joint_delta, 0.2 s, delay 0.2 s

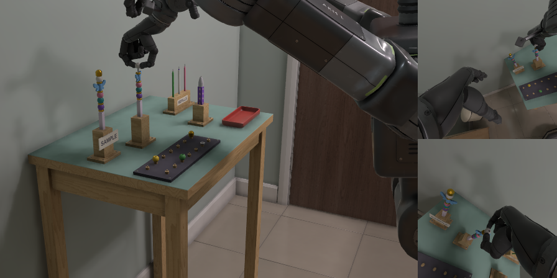R joints 121 32 -111 77 -100 65 -122, 666 -197 194, 0 0 -100, 99 -16 0, 3, tips 18 33 106, 18 59 108, 6 44 66, -10 42 59, -21 40 54. L joints 131 24 -82 90 87 -96 66, 501 54 377, 0 0 -100, -100 0 0, 96, tips 15 12 123, 21 -106 124, 4 -106 125, -13 -107 122, -28 -104 102. Torso joints 205. Camera 155 1012 507, 24 -90 -36, -96 -26 1

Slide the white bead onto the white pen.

R493503497508491493510497t501501499i501496498m500500500r500500500l500500500
